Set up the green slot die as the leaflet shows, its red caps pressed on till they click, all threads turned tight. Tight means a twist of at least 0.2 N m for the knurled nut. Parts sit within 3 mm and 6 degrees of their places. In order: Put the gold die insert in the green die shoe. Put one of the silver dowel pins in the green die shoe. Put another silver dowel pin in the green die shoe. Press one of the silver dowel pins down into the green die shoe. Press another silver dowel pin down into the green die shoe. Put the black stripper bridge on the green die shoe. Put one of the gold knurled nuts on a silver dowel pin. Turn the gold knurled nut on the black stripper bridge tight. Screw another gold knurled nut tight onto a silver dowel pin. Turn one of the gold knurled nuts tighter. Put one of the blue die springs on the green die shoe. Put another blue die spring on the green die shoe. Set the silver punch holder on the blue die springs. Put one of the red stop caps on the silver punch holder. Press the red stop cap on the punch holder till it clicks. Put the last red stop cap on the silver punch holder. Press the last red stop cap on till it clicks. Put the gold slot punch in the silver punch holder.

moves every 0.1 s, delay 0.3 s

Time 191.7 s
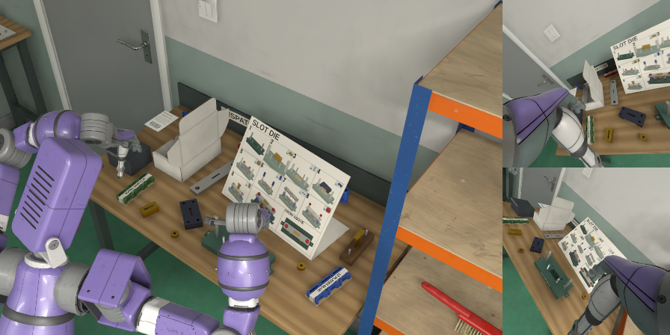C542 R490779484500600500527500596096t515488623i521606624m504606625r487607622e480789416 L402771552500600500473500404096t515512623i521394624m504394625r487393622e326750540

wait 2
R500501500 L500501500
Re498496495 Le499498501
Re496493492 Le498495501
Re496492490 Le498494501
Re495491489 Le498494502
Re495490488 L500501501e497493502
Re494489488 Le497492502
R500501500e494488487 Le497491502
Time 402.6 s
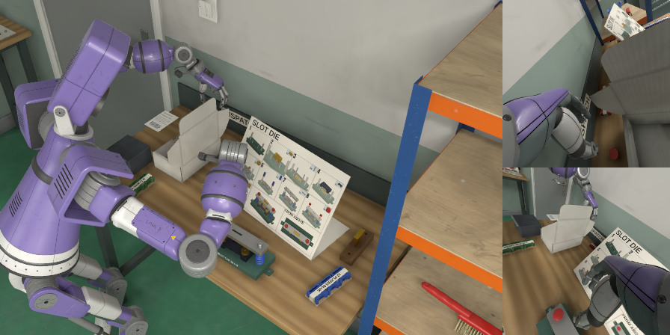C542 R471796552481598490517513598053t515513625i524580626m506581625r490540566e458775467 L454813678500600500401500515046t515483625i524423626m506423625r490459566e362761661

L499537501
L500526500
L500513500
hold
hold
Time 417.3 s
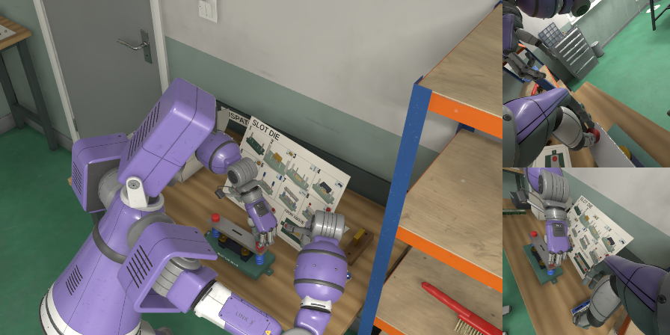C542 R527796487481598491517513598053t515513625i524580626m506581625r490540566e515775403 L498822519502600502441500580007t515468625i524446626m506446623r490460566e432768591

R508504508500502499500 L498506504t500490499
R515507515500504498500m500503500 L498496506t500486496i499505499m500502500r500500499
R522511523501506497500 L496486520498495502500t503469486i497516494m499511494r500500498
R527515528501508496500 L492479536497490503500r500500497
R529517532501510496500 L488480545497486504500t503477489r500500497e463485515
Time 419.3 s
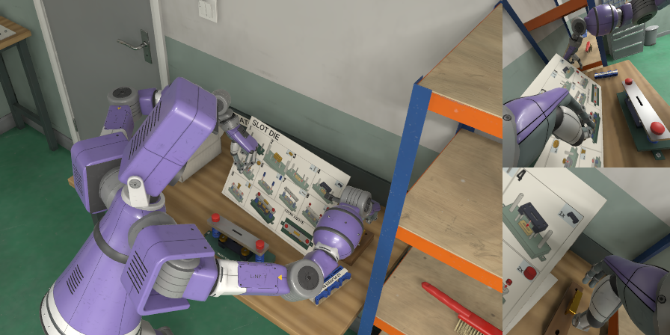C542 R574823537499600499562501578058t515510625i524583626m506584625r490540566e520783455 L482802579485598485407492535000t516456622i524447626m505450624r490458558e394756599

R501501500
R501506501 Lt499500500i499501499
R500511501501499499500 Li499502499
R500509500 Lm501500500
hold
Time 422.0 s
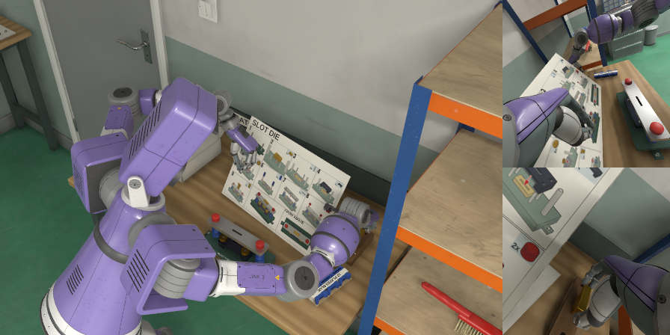C542 R575835537500600500562500578052t515513625i524580626m506581625r490540566e517787457 L482802579485598485407491535000t515456622i524448625m506449625r490459560e394756599

Rt500499500i499499500m500498500
R500500500t501508499i499496499m500497499r500500499
Rt502517497i499492498m500494498r500500497
Rt502523495i499489497m500491497
Ri499489498r500500497
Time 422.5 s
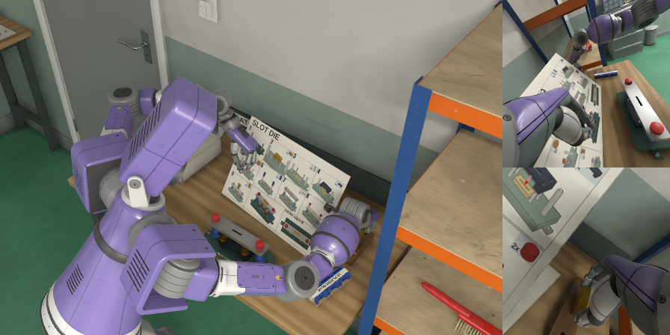C542 R575835537500600500562500578046t515515625i524576626m506576626r490540566e517787457 L482802579485598485407491535000t515456622i524448625m506449625r490459560e394756599

Rt501522495i499487498m499489497r500500497
hold
Rr500500497 Lm499499500
hold
Rr500501497
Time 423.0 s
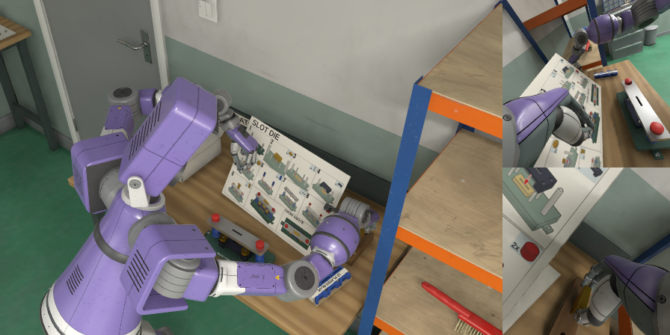C542 R575835537500600500562500578043t515518624i524575625m506575625r490540561e517787457 L482802579485598485407491535000t515456622i524448625m506449625r490459560e394756599

hold
Lm501500500
Rr500501498
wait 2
R500491500 Lm500501500
R500483500
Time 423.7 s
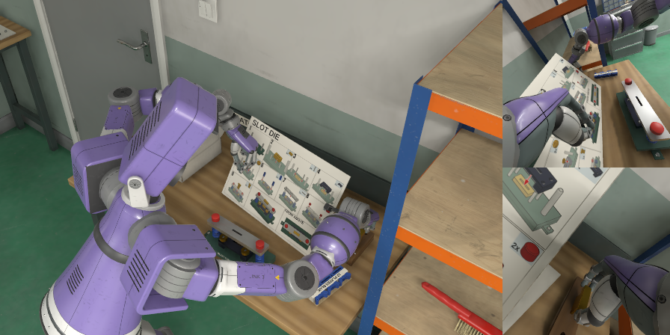C542 R575835537500600500562500578043t515517624i524575626m506575625r490542556e517787457 L482802579485598485407491535000t515456622i524448625m506448625r490459560e394756599

R500478500
R500477500
R500477501e506489498
R500480500e505489498
R500487499e503494499
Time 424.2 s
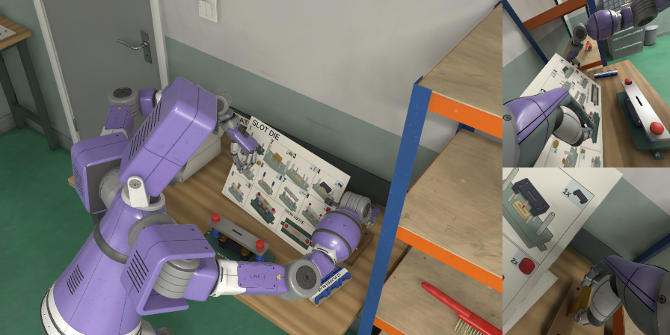C542 R575828537500600500562500578043t515517624i524575626m506575625r490542556e518785456 L482802579485598485407491535000t515456622i524448625m506449625r490459560e394756599

Re501498500
hold
R500499501
R500498500
R498492499500497500500
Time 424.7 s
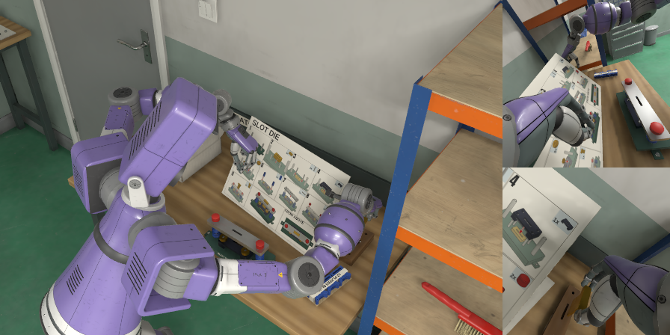C542 R575821537500600500562500578043t514517624i524575626m506575625r490542556e520781456 L482802579485598485407491535000t515456622i524448625m506449625r490459560e394756600

R495484496500493500500
R487477489501488500500
R478473481501484500500 L500500500
R474475477501482500500
R473480479501482501500
R470485484501482501500
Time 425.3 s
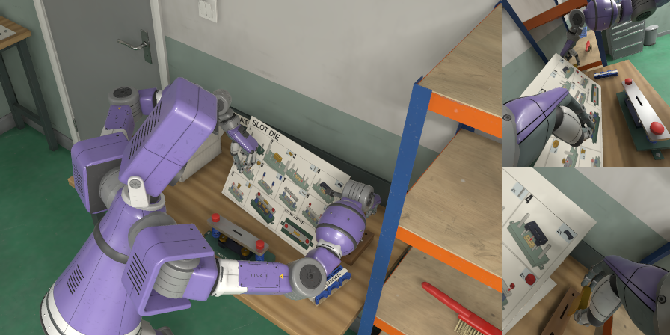C542 R572815535500600501554499584043t514517624i524575626m506575625r490542556e521780452 L482802579485598485407491535000t515456622i524448625m506449625r490459560e394756600

R469489489501482501500
R466492493501482501500
R464494496501482501500e499501489
R459496499501481501500e499502491
R457499501501482501500
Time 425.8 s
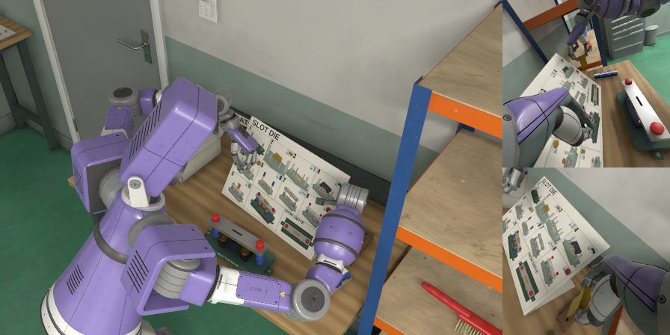C542 R556804526500600503523497597043t514517624i524575626m506575625r490542556e522781438 L482802579485598485407491535000t515456622i524448625m506449625r490459560e394756600

R453501503500482501500
R451500505501482501500
R452502507501482501500
R457502507501482501500
R459502506501482501500
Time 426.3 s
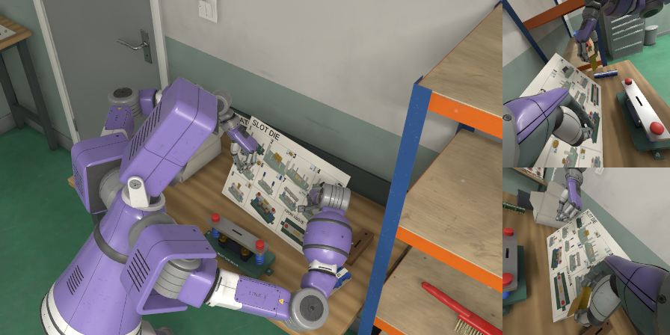C542 R534803525498600504489496599043t514517624i524575626m506575625r490542556e521783434 L482802579485598485407491535000t515456622i524448625m506449625r490459560e394756600

R460502506501482500500 Lt499499501
R460502507501482500500
R459502507501482501500 Lt499499500
R459503506501482501500
R460502506501483500500
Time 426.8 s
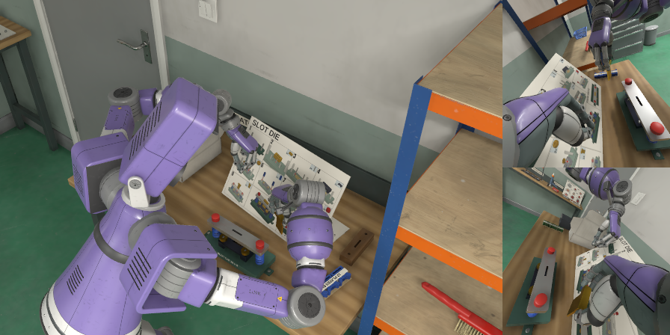C542 R510804529496600505456494590043t514517624i524575626m506575625r490542556e520787439 L482802579485598485407491535000t515456623i524448625m506449625r490459560e394756600

R462502506501483500500
R466504506501484501500
R476509504500489501500
R488513502500495500500
R495509500
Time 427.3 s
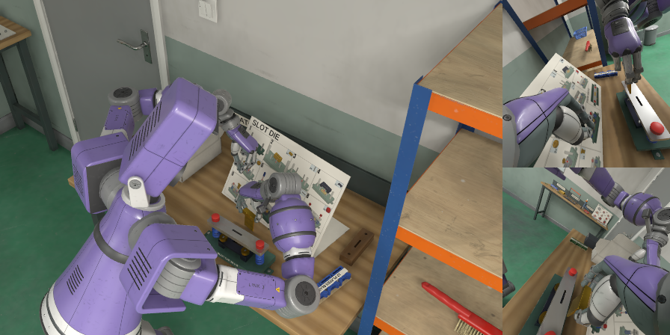C542 R488805532494600506429492570043t514517624i524575626m506575625r490542556e517790449 L482802579485598485407491535000t515456623i524448625m506449625r490459560e394756600

Rt502522495i498487497m501490497r500501500
R500500500
hold
hold
R500501501499500501500
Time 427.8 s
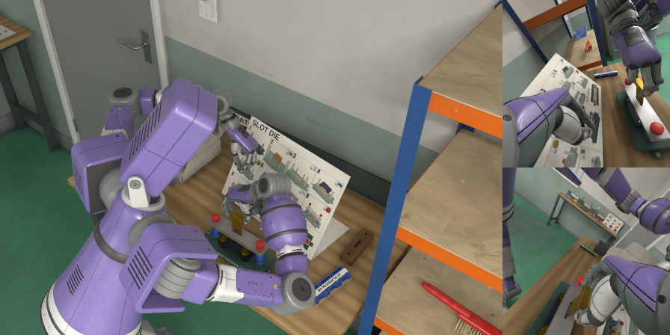C542 R480810533493600505422492562043t514517624i524574625m506575625r490543556e515793452 L482802579485598485407491535000t515456623i524448625m506449625r490459560e394756600

R500502501
R500504501
R501505500
R502503499
R502501499499501499500
R500500500498501498500
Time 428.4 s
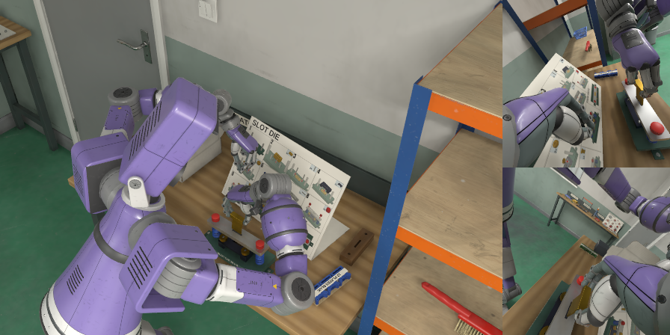C542 R480811534492600504422491562043t514517624i524574625m507575625r490543556e515794452 L482802579485598485407491535000t515456623i524448625m506449625r490459560e394756600

R497500502497500496500
R497501502496500495500
R497501502497500496500
R498501502
R499501501499500499500
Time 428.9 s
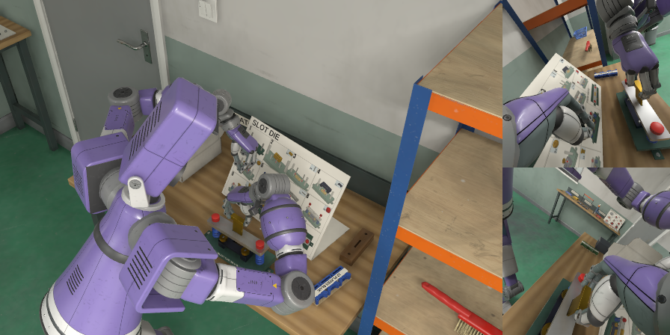C542 R480812534496600502422496562043t514517624i524574625m507575625r490543556e515793454 L482802579485598485407491535000t515456623i524448625m506449625r490459560e394756600

R499502500
R499502500500500500500t503523496i498488498m499490498
hold
R500500500
hold
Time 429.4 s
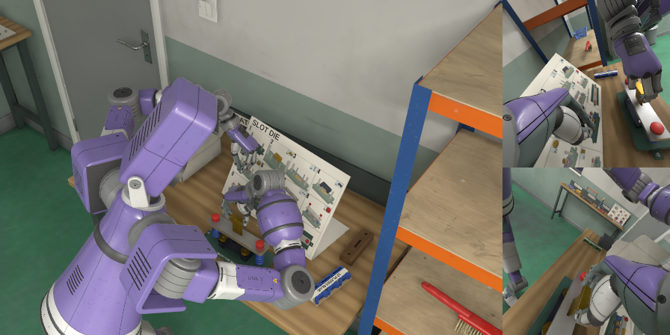C542 R480813534500600498422501563043t514517624i524574625m507575625r490543556e515792456 L482802579485598485407491535000t515456623i524448625m506449625r490459560e394756600

hold
R500504500
R500509500
R500511500500499500500
R500511500
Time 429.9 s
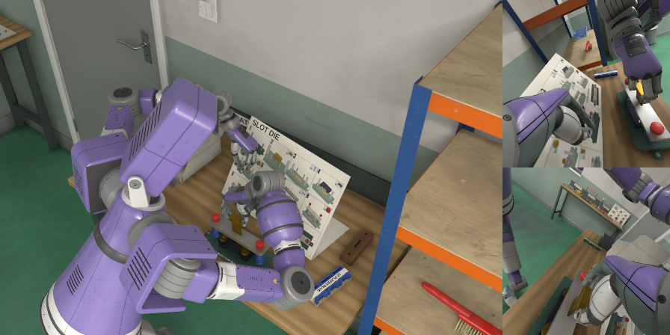C542 R479814534500600498422501563043t515517625i524575626m506575625r490543556e515792456 L482802579485598485407491535000t515456623i524448625m506449625r490459560e394756600

R500511500
R500511500
R500511500
R500510499500499499500
R500510499
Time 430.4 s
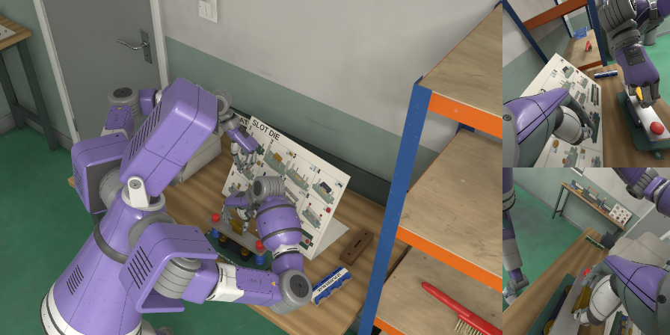C542 R480819534500600498421501562043t515517625i524575626m506575625r490543556e514795455 L482802579485598485407491535000t515456623i524448625m506449625r490459560e394756600

R500510500t501522495
hold
R500502500
hold
hold
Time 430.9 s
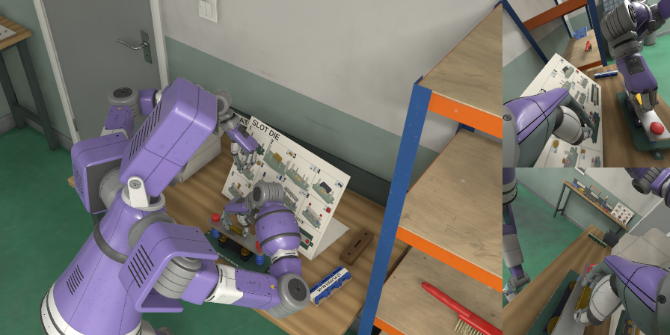C542 R480825534500600498421501561043t515517625i524575626m506575625r490543556e512797453 L482802579485598485407491535000t515456623i524448625m506449625r490459560e394756600

R500503500t500512498i499494499m500495499
Rt500501500i500500501m500499500
Rt500499500i500501500m500501500
Rt500499500i500502500m500502500
R500502500t500499500i500504500m500503500
R500500499t500499500i500505500m500504500
R500491498t500493499i500511500m500510500r500498504
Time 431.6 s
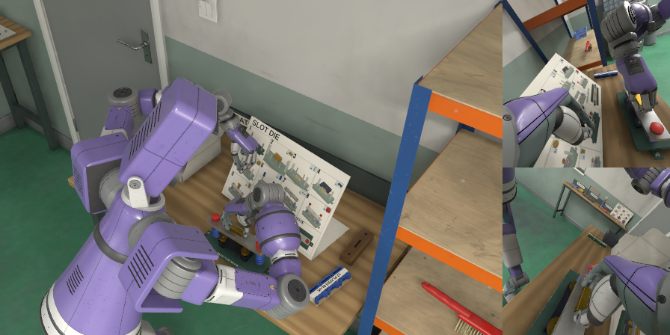C542 R479825534500600499421501561045t515515625i524574626m506575625r490543556e512797453 L482802579485598485407491535000t515456623i524448625m506449625r490459560e394756600

R501480495t500489499i500517499m500515500r500499505
R501470483t500489500i500514500m500513500r500499505e511485490
R501465470i500507500r500499506
R501464465m500502500
R501466465i500499500r500499504
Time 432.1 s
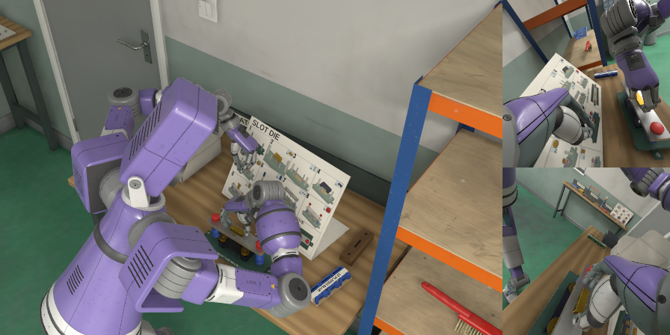C542 R480821533501600499421501561062t515508624i524586625m506585625r490542559e513796453 L482802579485598485407491535000t515456623i524448625m506449625r490459560e394756600

R501474473
R501482481
R500491490
R500497497
hold
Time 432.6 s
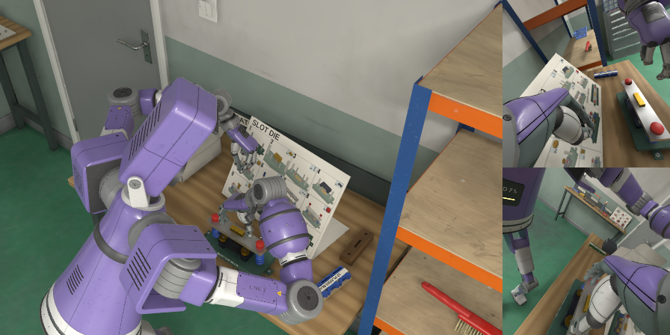C542 R480803517501600499421501561076t515501625i524593625m506592625r490540566e519788442 L482802579485598485407491535000t515456623i524448625m506449625r490459560e394756599

hold
L498497499r500500501
L496495497t499507501i500495501m500494501r500500502
L495494497t499520502i503483501m501481501r500501504
L495494497t499528501i501478500m500478500r500501505
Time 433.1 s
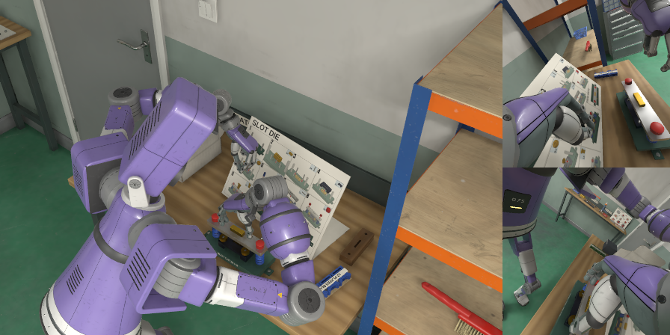C542 R480801514501600498421501561076t515501625i524593625m506592625r490540566e520787440 L482802579485598485407491535000t515456623i524448625m506449625r490459560e394756600

L495494497t500523500i500479499m500479499
L495495496i498487499
L495495496m500494500
L495494497
L495494497t501501500
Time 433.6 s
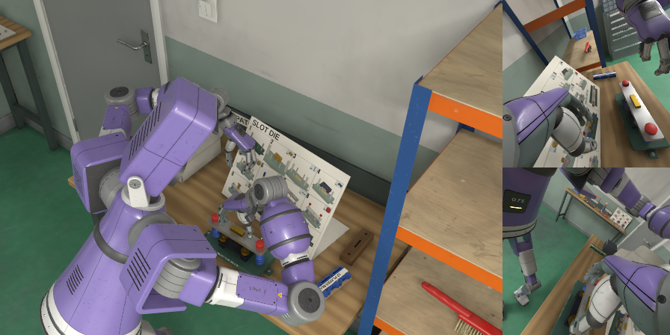C542 R480801514501600498421501561076t515501625i524593625m506592625r490540566e520787440 L480799577485598485407491535039t514481624i525427626m506427625r490460565e392755599

L495495497
L495495497
L496495497
L497496498
hold
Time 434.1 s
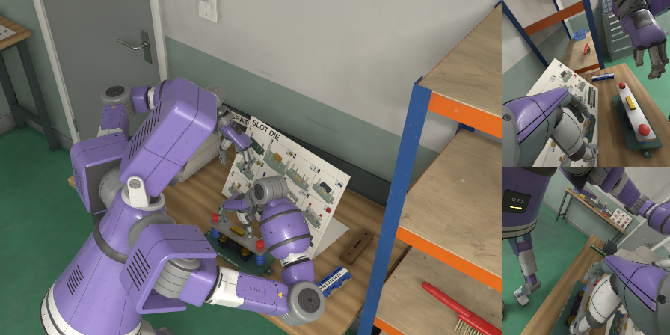C542 R480801514501600498421501561076t515501625i524593625m506592625r490540566e520787441 L477796575485598485407491535050t515486624i524421625m506421625r490460566e389754599

hold
hold
hold
hold
hold
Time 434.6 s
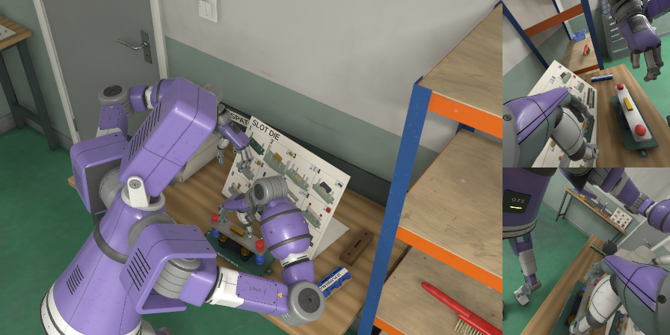C542 R480801514501600498421501561076t515501625i524593625m506592625r490540566e520787440 L475795574485598485407491535050t515486624i524421625m506421625r490460566e388754599

hold
hold
hold
hold
hold
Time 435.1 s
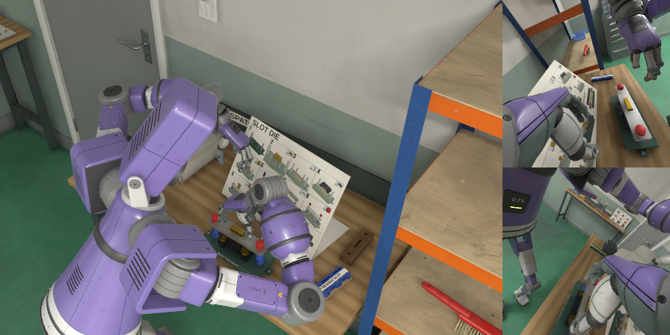C542 R480801514501600498421501561076t515501625i524593625m506592625r490540566e520787441 L475795574485598485407491535050t515486624i524421625m506421625r490460566e388754599

done
